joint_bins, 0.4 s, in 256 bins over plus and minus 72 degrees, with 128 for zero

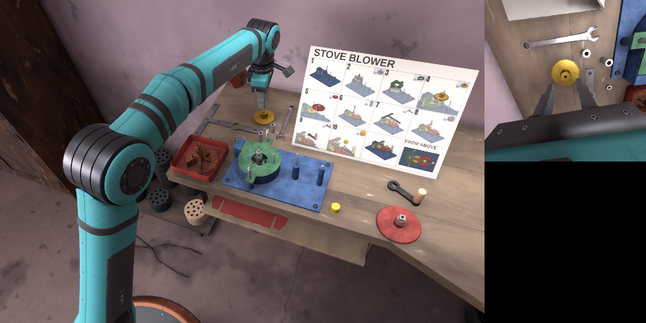R joints -8 24 76 0 80 -106, 887 120 885, 0 0 -100, -91 -41 0, 40. Camera 235 -382 1583, 45 44 -77, 63 -78 -7

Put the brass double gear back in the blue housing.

128 129 134 128 122 128 94
